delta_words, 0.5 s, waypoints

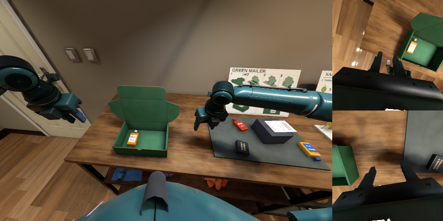R 176 399 333, -2 99 15, 99 0 10, 68. L -337 303 291, -2 97 26, 100 0 8, 30. Base. Camera 531, 0 66 75, 100 0 0

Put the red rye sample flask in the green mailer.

R right 170 down 3 away 76 tipnear 2 ccw 5 L right 0 tipaway 0 B500500500
